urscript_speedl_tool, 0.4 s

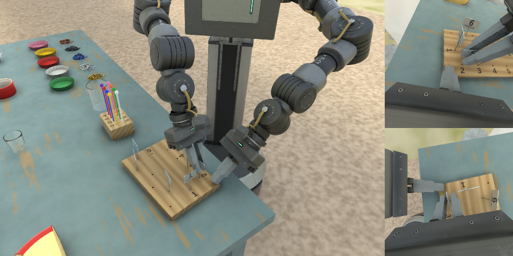R 16 514 491, 28 90 -34, -77 0 -64, 12. L 60 546 478, -66 66 -36, -48 0 87, 0. Camera 581, 0 62 78, 100 1 0

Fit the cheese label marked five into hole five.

speedl(in_tool([0.000, 0.001, 0.002, 0.00, 0.00, 0.00]), a=5) # right
rq_move(254) # right
speedl(in_tool([0.000, 0.000, 0.000, 0.00, 0.00, 0.00]), a=5) # left
rq_move(255) # left
